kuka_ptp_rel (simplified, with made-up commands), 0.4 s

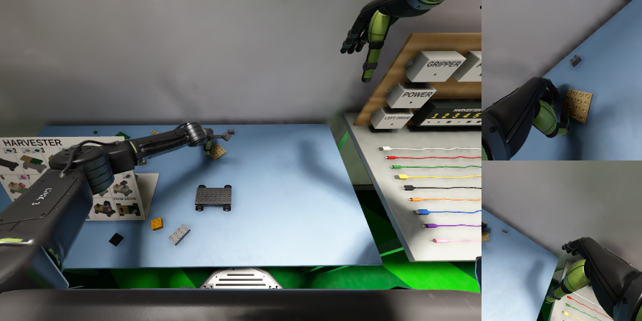R joints 97 52 -61 104 -107 98 -133, 505 -244 1211, 0 0 -100, 100 0 0, 96, tips 15 -12 123, 21 106 124, 4 106 125, -13 107 122, -28 104 102. L joints 64 23 -92 63 38 -45 63, 624 132 773, 0 0 -100, -100 2 0, 20, tips 17 -22 106, 17 -72 107, 6 -43 74, -10 -40 66, -21 -39 59. Torso joints 456. Base. Head 0 54. Camera 97 -1 1415, 59 0 -81, 0 -100 0

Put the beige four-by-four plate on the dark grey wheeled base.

L: PTP_REL {A1 -1.77, A2 -1.50, A3 0.07, A4 -3.44, A5 -0.98, A6 2.27, A7 -0.18}
L: GRIP(20.1)
